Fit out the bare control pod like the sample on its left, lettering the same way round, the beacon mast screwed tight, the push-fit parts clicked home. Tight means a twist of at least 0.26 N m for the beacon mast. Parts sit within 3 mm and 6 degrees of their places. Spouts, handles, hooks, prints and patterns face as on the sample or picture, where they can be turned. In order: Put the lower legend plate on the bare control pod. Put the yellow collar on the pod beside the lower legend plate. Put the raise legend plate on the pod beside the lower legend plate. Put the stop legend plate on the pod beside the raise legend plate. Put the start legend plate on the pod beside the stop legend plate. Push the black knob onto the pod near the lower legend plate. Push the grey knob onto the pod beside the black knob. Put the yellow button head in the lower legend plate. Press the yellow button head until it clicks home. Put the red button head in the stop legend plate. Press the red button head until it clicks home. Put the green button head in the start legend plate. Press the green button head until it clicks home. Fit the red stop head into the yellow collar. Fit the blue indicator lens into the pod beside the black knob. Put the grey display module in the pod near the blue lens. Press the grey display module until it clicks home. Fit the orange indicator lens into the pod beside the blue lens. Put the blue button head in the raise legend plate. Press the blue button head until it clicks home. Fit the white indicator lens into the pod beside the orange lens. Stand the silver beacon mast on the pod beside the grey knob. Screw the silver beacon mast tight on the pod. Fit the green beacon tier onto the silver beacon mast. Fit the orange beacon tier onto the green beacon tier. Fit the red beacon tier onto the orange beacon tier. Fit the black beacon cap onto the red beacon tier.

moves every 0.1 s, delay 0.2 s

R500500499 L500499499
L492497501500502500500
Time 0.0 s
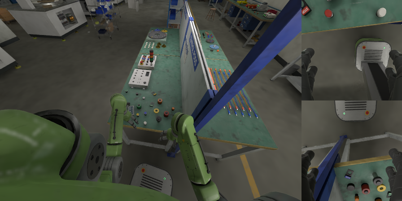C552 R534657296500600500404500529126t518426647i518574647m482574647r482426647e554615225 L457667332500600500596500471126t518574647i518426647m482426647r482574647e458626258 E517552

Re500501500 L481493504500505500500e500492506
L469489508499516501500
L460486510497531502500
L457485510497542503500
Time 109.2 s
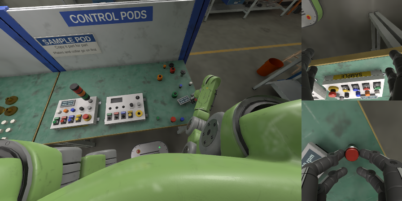C562 R593682348500600500593500462023t519481647i518520648m482514646r482485646e559621279 L355659239503595532400500510126t518574647i518426647m482426647r482574647e425623233 E490562

R495480499t500530485i500459476m500475485r500525485
R482469498t500531484i500456473m500473483r500527483
R463463496500499500500t500532483i500454471m500471481r500529481
R447467494500498500500i500455471
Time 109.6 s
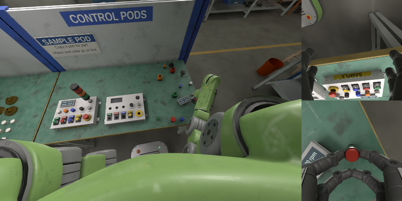C562 R591679347500600500593500462020t519483645i518519646m482505641r482495641e558620278 L355659239503595532400500510126t518574647i518426647m482426647r482574647e424623233 E490562

R437475493500497500500t500531484i500456473m500472482r500528482
R433485493499496501500t500530484m500473482r500527482
R431491493499496501500t500530485i500457474m500474483
R431495493499495501500t500529485r500526483
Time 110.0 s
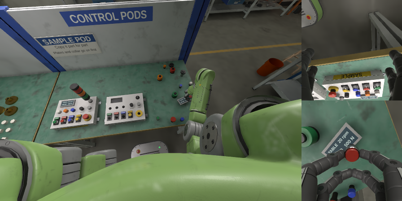C562 R572666346501600501594499465020t519483646i518519646m482505641r482495641e552617272 L355659239503595532400500510126t518574647i518426647m482426647r482574647e425623233 E490562

R431498491500495501500i500458475m500475484
R431499490500495501500t500529486r500525484
R431498488500495501500t500528486i500459476
R431498487500494502500
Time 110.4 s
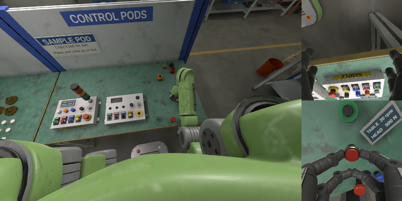C562 R544663342501600500596499471020t519483646i518519646m482505641r482495641e547617267 L355659239503595532400500510126t518574647i518426647m482426647r482574647e425623233 E490562

R431498485499494502500m500476485
R432498483499495501500r500524485
R433498481500495501500
R433498479500495501500
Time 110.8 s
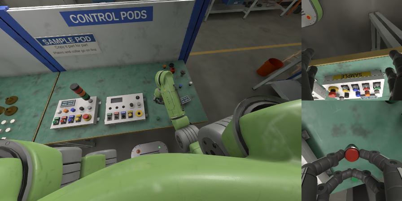C562 R515662337501600500598499479020t519483646i518519646m482505641r482495641e543617268 L355659239503595532400500510126t518574647i518426647m482426647r482574647e425623233 E490562

R434498477500495501500i500460477
R434497476500495502500
R435498474500494502500
R436498473499494501500
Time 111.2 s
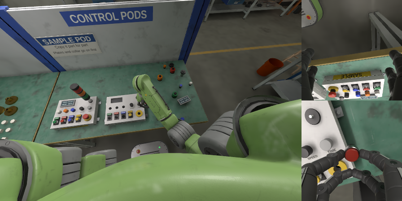C562 R488661329502600500599498486020t519483646i518519646m482505641r482495641e535617272 L355659239503595532400500510126t518574647i518426647m482426647r482574647e425623233 E490562

R436499472499495501500
R436501472500496501500
R437505472500497502500t500527487m500477486
R447509476500498502500
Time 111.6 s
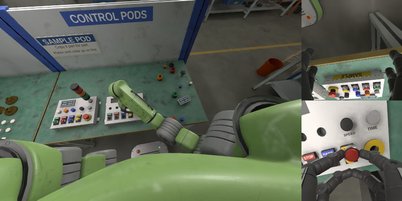C562 R461661318502600500600498493020t519483646i518519646m482505641r482495641e522616275 L355659239503595532400500510126t518574647i518426647m482426647r482574647e425623233 E490562

R463513483
R480512490
R492507495
hold
